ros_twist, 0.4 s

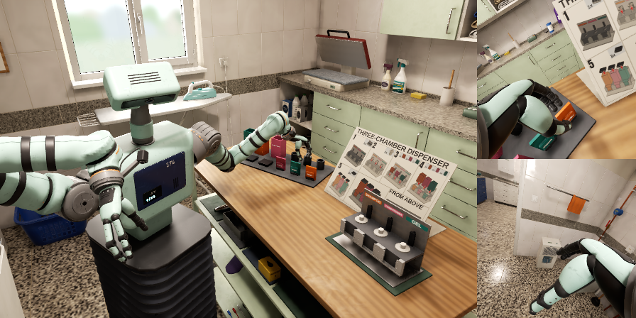R 349 -261 339, 43 20 -88, 59 -80 11, 81, tips 13 -10 103, 18 89 104, 3 90 105. L 210 655 133, 30 -8 -95, -26 -96 0, 27, tips 13 -20 105, 18 -59 105, 4 -59 105. Base. Camera 853 -536 760, -59 69 -43, 77 64 -3

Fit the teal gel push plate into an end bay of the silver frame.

right_twist: {linear: {x: -0.002, y: 0.000, z: 0.001}, angular: {x: 0.00, y: 0.00, z: 0.00}}
right_gripper: {position: 0.081}
right_thumb: {thumb_x: 0.000, thumb_y: 0.000, thumb_z: 0.000}
right_index: {index_x: 0.000, index_y: 0.000, index_z: 0.000}
right_middle: {middle_x: 0.000, middle_y: 0.000, middle_z: 0.000}
left_twist: {linear: {x: -0.166, y: 0.104, z: -0.040}, angular: {x: -0.03, y: -0.12, z: 0.57}}
left_gripper: {position: 0.027}
left_thumb: {thumb_x: 0.000, thumb_y: 0.000, thumb_z: 0.000}
left_index: {index_x: 0.000, index_y: 0.000, index_z: 0.000}
left_middle: {middle_x: 0.000, middle_y: 0.000, middle_z: 0.000}
cmd_vel: {linear: {x: 0.000, y: 0.000}, angular: {z: 0.000}}
